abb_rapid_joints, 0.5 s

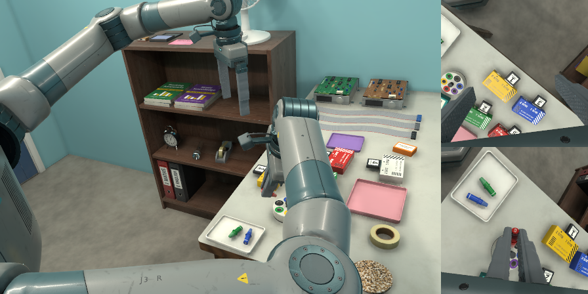R joints 80 17 -76 87 -87 79 -93, 625 76 117, -8 42 -90, 35 86 37, 11. L joints 110 45 -98 88 104 -96 44, 650 311 254, 0 0 -100, 0 100 0, 128. Torso joints 649. Camera 351 -562 652, 23 83 -50, 94 -33 -12
T_ROB_R: MoveAbsJ [79.9,16.5,-75.9,86.6,-87.2,78.6,-92.6], vmax, fine, tool0;
T_ROB_R: g_MoveTo 10.7;
T_ROB_L: MoveAbsJ [109.5,44.6,-97.6,88.3,103.6,-96.5,43.6], vmax, fine, tool0;
T_ROB_L: g_MoveTo 128.0;
Set_torso [649.3];

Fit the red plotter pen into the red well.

T_ROB_R: MoveAbsJ [74.9,14.0,-68.2,62.3,-69.8,81.5,-88.4], vmax, fine, tool0;
T_ROB_R: g_MoveTo 0.2;
